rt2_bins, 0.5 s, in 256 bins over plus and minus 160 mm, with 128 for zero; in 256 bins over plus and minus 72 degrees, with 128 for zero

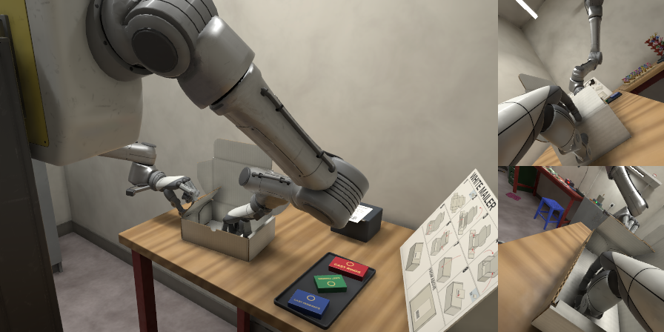R 486 -76 2, -1 2 -100, -3 100 2, 5, tips 17 34 118, 19 62 120, 7 49 67, -11 47 60. L 501 98 67, 1 -71 -71, -1 71 -71, 13, tips 16 -29 122, 18 -69 121, 7 -47 80, -11 -44 71. Base. Camera -362 -635 618, 80 49 -34, 52 -85 1

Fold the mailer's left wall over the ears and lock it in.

0 128 128 128 128 128 128 242 128 128 128 127 130 129 128 128 128 128 128 128 129 112 124 155 128 128 215 128 128 128 127 126 129 128 128 128 128 128 128 128 128 128
